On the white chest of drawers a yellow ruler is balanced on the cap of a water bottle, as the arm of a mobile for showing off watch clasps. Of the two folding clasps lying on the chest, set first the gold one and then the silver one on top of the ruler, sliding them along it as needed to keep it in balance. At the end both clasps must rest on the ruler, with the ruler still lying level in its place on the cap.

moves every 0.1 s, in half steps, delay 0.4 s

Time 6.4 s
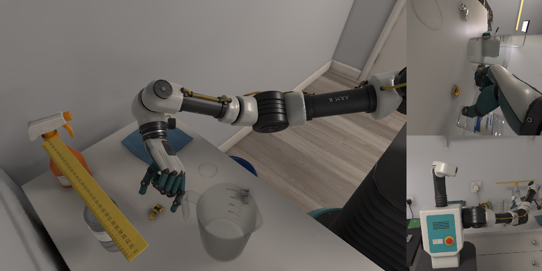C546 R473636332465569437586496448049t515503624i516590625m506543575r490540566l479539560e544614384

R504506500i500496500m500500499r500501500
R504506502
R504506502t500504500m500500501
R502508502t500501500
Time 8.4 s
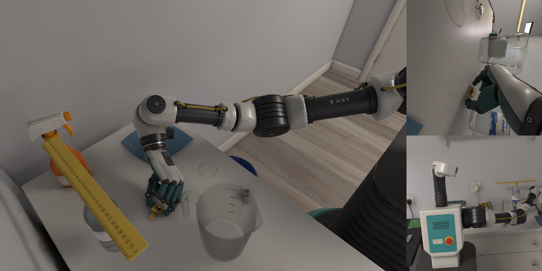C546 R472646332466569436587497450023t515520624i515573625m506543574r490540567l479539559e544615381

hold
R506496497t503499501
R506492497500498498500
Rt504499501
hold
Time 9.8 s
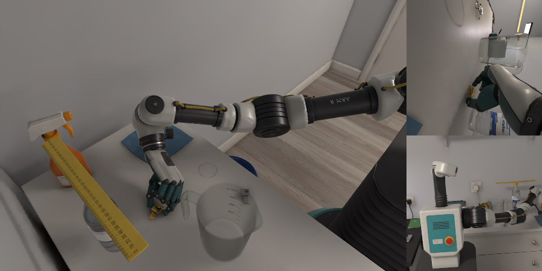C546 R472646332467570436587496451017t515524625i515570625m506543574r490540567l479539559e544614380

Rt501506498i501495498m500500499r500500498
Rt501509497i501492497m500500497r500500497l501500497
Ri501492498r500500497
Rm500500497r500500497
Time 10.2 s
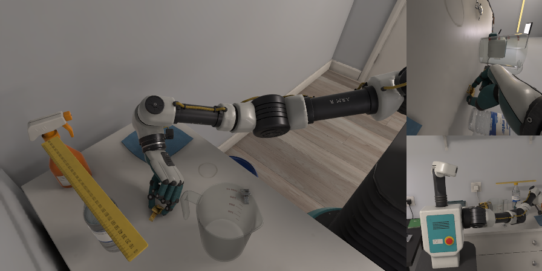C546 R472646332467570436587496451011t515528625i515566626m506543574r490540567l479539559e544614380

Rm500500497r500500497l501500497
Ri501492498m500500497r500500497
Rm500500497r500500497
Rm500500497r500501497l500500498
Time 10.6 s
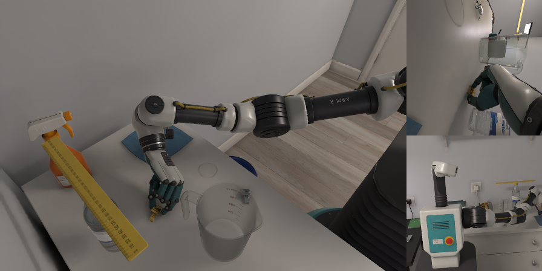C546 R472646332467570436587496451008t515531624i515564625m506543572r490540564l479539557e544614380

R506486501
R506468501m500500497r500501498l500501498
R500444502502504500500
R492420505504514500500m500501497r500501498
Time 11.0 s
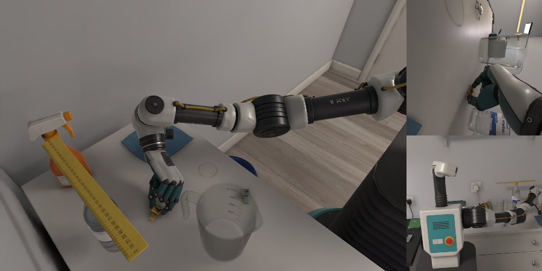C546 R472646332467569436587496451008t515531624i515564625m506544568r490540560l479539554e544614380

R483408510506524499500
R475408514508532499500r499501499l500501499
R473416512508538499500
R473424510508540499500
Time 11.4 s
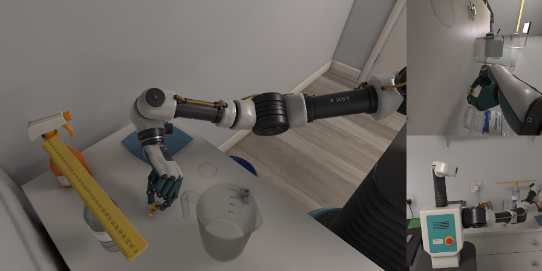C546 R471640332466570437586496449008t515531624i515564625m506544565r490541558l479540552e543613380

R476426506508540499500m500501500r500501499l500501500
R478426504508540499500
R484428499508540499500
R488428499508540499500
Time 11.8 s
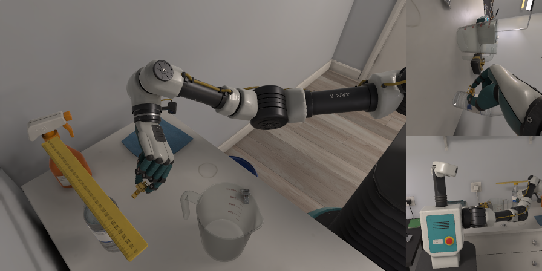C546 R465623335454574450573499431009t515531624i515564625m506544563r490542556l479541551e542609383

R490430495508542499500
R491432493506540501500
R493436489506540501500
R493438489504540502500
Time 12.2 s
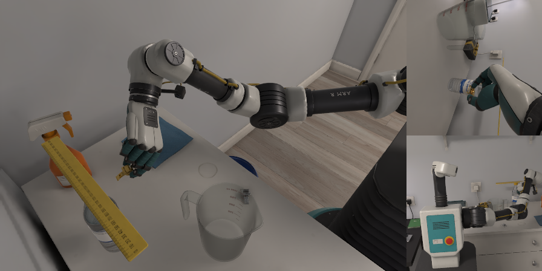C546 R460610336444576468552502415009t515531624i515564625m507545563r490543556l478542551e542607381

R493442487502542504500
R492446483500542504500
R492452479501540506500
R490456475501540506500
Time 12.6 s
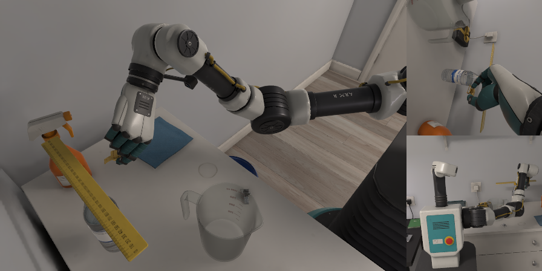C546 R457598336438578488527506404009t515531624i515564625m507545563r490543556l478542551e541604375

R489462471501540506500
R487468469499540506500
R487474467499540508500
R487480467499542508500
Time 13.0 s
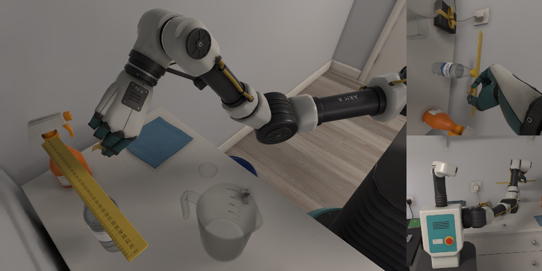C546 R455588333435576505499507400009t515531624i515564625m507545563r490543556l478542551e541601364

R489488467499542506500
R489492467499540506500
R489498467499540506500
R489500465497540508500
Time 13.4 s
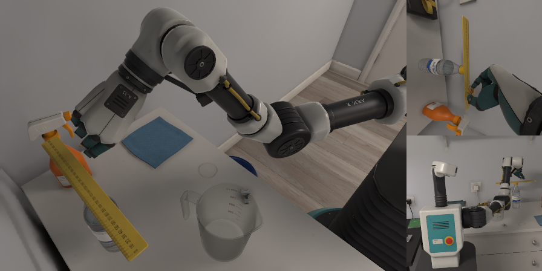C546 R452583328436574522472505404009t515531624i515564625m507545563r490543556l478542551e542598351

R491506463497538508500
R493512460497534510500
R495518468499526510500
R498526480501514508500
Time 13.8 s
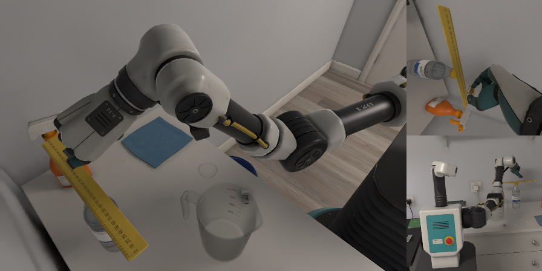C546 R449582322442572538447502415009t515531624i515564625m507545563r490543556l478542551e546595340

R501524492500506504500
hold
hold
hold
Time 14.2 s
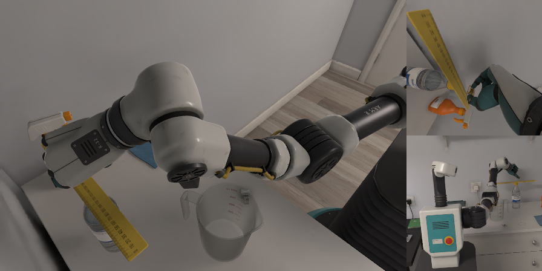C546 R447585315447570548430497428009t515531624i515564625m507545563r490543556l478542551e550593332

hold
R504506502
R504512502
R502514502
R502508502
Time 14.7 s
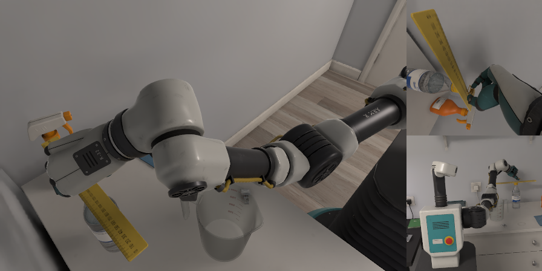C546 R447588315447570549429496429009t515531624i515564625m507545563r490543556l478542551e550596332

hold
hold
hold
Rt500505499i501494498
